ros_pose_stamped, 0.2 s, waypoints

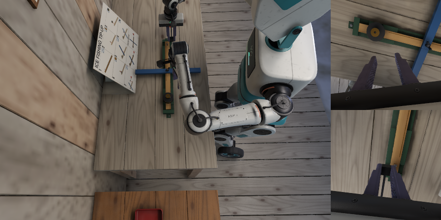R 527 -247 79, -1 1 -100, 99 17 -1, 21. L 447 71 130, 1 0 -100, 53 -85 1, 46. Base. Camera 389 613 1074, 10 -37 -92, -99 -16 -4
right_pose: {position: {x: 0.5269, y: -0.2473, z: 0.0790}, orientation: {x: -0.645, y: -0.764, z: 0.002, w: 0.006}}
right_gripper: {position: 0.0213}
left_pose: {position: {x: 0.4474, y: 0.0708, z: 0.1301}, orientation: {x: 0.961, y: 0.276, z: 0.005, w: 0.004}}
left_gripper: {position: 0.0462}
base: {forward: 0.0000, left: 0.0000, turn_left: 0.000}

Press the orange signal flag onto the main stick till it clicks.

right_pose: {position: {x: 0.5526, y: -0.2581, z: 0.0740}, orientation: {x: -0.645, y: -0.764, z: 0.000, w: -0.001}}
right_gripper: {position: 0.0002}
left_pose: {position: {x: 0.4308, y: 0.0972, z: 0.1221}, orientation: {x: 0.961, y: 0.276, z: 0.000, w: 0.000}}
